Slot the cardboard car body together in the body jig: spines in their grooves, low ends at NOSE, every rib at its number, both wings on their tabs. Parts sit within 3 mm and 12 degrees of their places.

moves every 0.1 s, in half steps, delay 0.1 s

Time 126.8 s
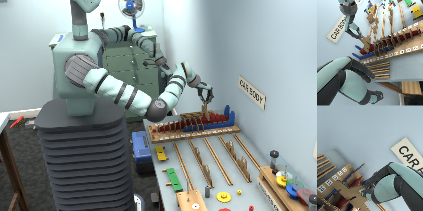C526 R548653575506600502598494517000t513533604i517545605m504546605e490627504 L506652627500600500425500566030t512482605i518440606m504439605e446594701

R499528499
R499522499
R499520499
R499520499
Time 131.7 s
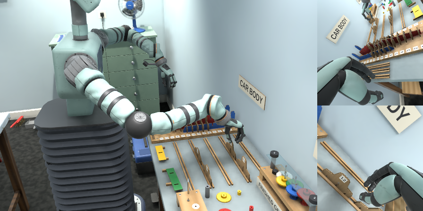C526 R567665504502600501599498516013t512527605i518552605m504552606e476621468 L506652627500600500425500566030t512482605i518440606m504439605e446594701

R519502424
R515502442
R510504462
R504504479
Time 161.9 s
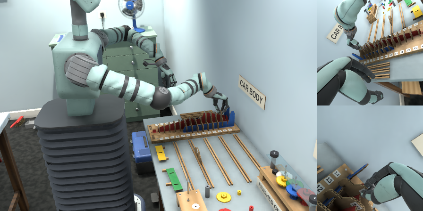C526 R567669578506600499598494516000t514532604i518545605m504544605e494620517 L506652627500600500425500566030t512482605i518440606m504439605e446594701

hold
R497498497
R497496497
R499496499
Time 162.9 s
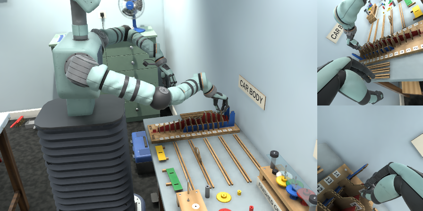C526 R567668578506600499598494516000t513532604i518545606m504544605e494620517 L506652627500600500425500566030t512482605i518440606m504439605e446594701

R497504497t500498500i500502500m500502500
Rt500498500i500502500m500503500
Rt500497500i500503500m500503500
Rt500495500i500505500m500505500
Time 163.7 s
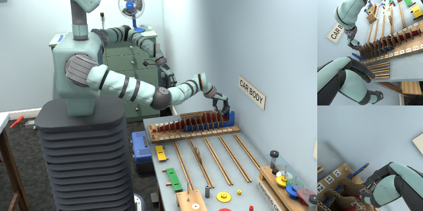C526 R567668578506600499598494516013t513526604i518551606m503551605e494620516 L506652627500600500425500566030t512482605i518440606m504439605e446594701

R507482499500500506500t500502500
R511488500501502507500t500503500
R513496499501502507500
R506508497
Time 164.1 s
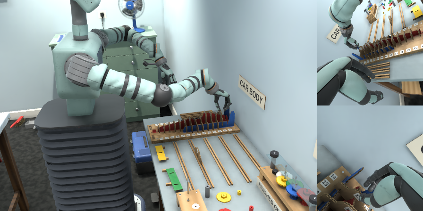C526 R569665578502600499599498516014t513525605i518552606m503552605e495617519 L506652627500600500425500566030t512482605i518440606m504439605e446594701

R500516497t500501500
R497518497500500500500
R497516497
R499510499
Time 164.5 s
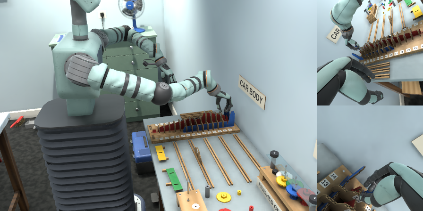C526 R570668578501600500599500516013t513526605i518552606m503552605e495617521 L506652627500600500425500566030t512482605i518440606m504439605e446594701

R499506499t500501500
hold
hold
hold
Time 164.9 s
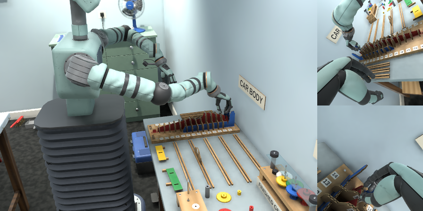C526 R570669578500600500599500516012t512527604i518552606m503552605e494617522 L506652627500600500425500566030t512482605i518440606m504439605e446594701

R499480496t501500500
R494460489
R476464462
R457480432t500499500e491518407
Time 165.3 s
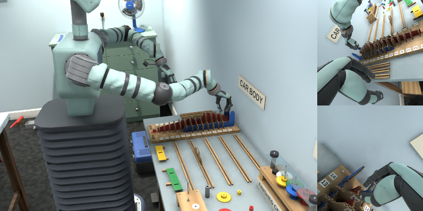C526 R570666577500600500599500515012t513527604i518552606m503552605e495617519 L506652627500600500425500566030t512482605i518440606m504439605e446595701

R447496417e481522397
R446506413e471522401
R447510414500500500500e464520405
R447512414500500500500e460514410
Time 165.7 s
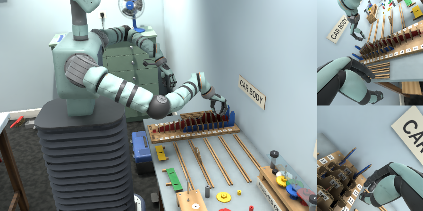C526 R560664561501600500599499515013t513526604i518552606m503552605e491621497 L506652627500600500425500566030t512482605i518440606m504439605e446594701

R447512414500500500500
R447510414
R447510414500500500500
R446512413
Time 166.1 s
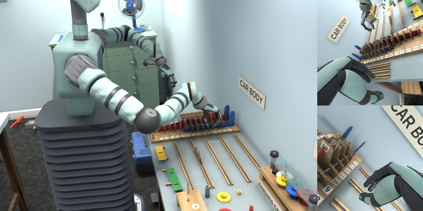C526 R550667545502600500599498516013t513526604i518552606m503552605e481624477 L506652627500600500425500566030t512482605i518440606m504439605e446594701

R447512414500500500500
R449512418500500500500
R454508427
R462508439500500500500
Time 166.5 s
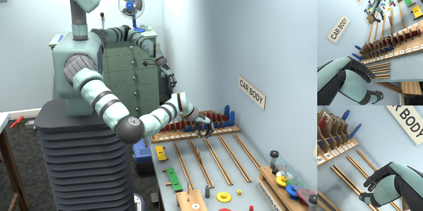C526 R538670523503600500599497516013t513526604i518552606m503552605e468622460 L506652627500600500425500566030t512482605i518440606m504439605e446594701

R473508459
R483510475
R491506489
hold
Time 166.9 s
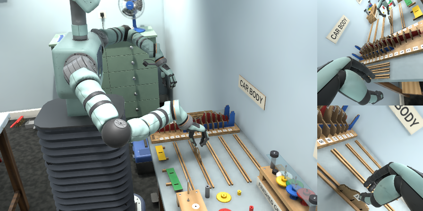C526 R532672513503600500599496516013t513526604i518552606m503552605e460619453 L506652626500600500425500566030t512482605i518440606m504439605e446594701

hold
hold
R499496499
R499502499
R497514500
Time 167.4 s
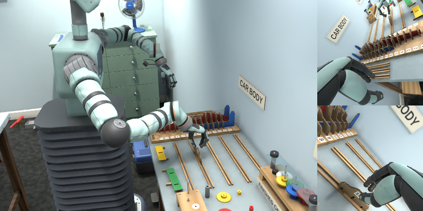C526 R532673513503600500599497516013t513526604i518552606m503552605e459618452 L506652627500600500425500566030t512482605i518440606m504439605e446594701

R497520500
R499518501
R499512501500502500500t500505500i500494500m500495500
hold
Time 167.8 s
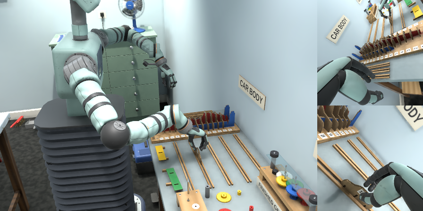C526 R532677513503600500599497516013t513526604i518552606m503552605e459621453 L506652627500600500425500566030t512482605i518440606m504439605e446594701

Rt500505500i500493499m500495500
Rt500505500i500494499m500495500
Rt500505500m500495500
Rt500503498i500498499m500500499
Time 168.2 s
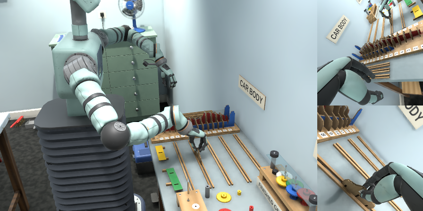C526 R532678513503600500599497515002t513531605i518545606m503546605e459621454 L506652627500600500425500566030t512482605i518440606m504439605e446594701

Rt501508497i499496498m500500499
Rt501512495i499494497m500498498
R500486503t501510496i499493497
R506464511m500496498e517482500
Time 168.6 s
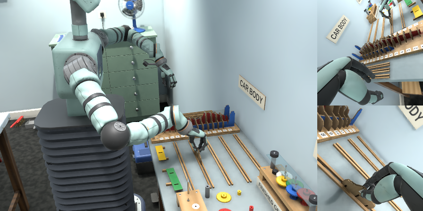C526 R532678513503600500599497515000t513532604i518545605m503546605e459621454 L506652627500600500425500566030t512482605i518440606m504439605e446594701

R517452531i500492497
R534454559
R544460578
R550462583500500497500
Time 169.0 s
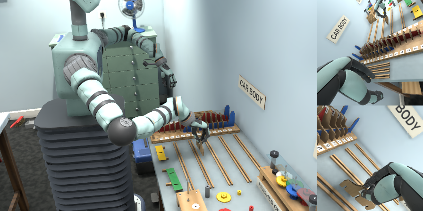C526 R536669520503600500599497515000t513532604i518544605m503545605e466620458 L506652626500600500425500566030t512482605i518440606m504439605e446594701

R548462582
R546462582
R546462582
R547462580500498497500
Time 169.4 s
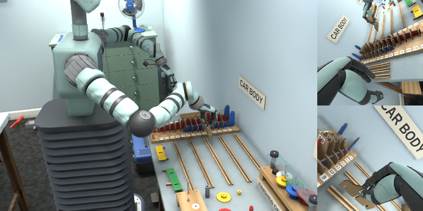C526 R547662539504600500599496515000t513532604i518544605m503545605e480622473 L506652627500600500425500566030t512482605i518440606m504439605e446594701

R548464582
R548470582
R548480582501500496500
R550492583
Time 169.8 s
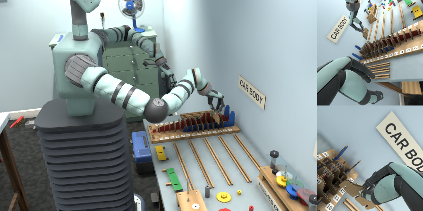C526 R558655558504600500599496516000t513532604i518544605m503545605e491619492 L506652627500600500425500566030t512482605i518440606m504439605e446594701

R546504579
R538516566
R527522544
R514526520
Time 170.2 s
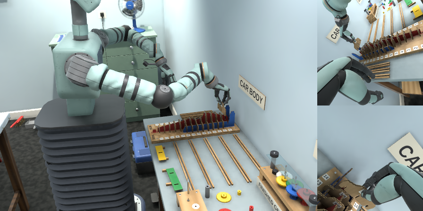C526 R567655574505600500599495516000t513532604i518544605m503545605e496615513 L506652627500600500425500566030t512482605i518440606m504439605e446594701

R504520504
hold
hold
hold
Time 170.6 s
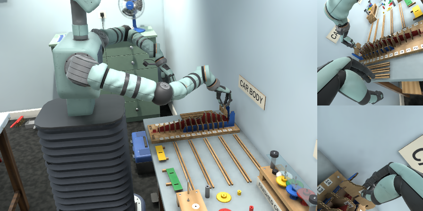C526 R571660579506600500599494516000t513532604i518544605m503545605e496616518 L506652627500600500425500566030t512482605i518440606m504439605e446594701

hold
R504500499501504499500
R510500499501508499500
R508500500501508499500
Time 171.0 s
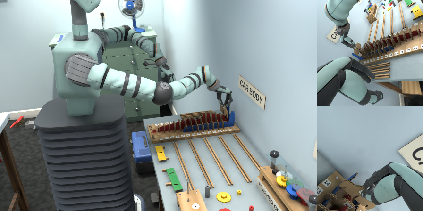C526 R571661579506600501599494514000t513532604i518544605m503545605e495616519 L506652627500600500425500566030t512482605i518440606m504439605e446594701

R507502499501506499500
R503516497
R499530499
R499530499
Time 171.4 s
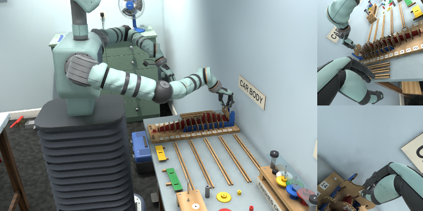C526 R573664579507600501599493510000t513532604i518544605m503545605e495615522 L506652627500600500425500566030t512482605i518440606m504439605e446594701

R497526497501500499500
R497524497
R497520497
R497514497
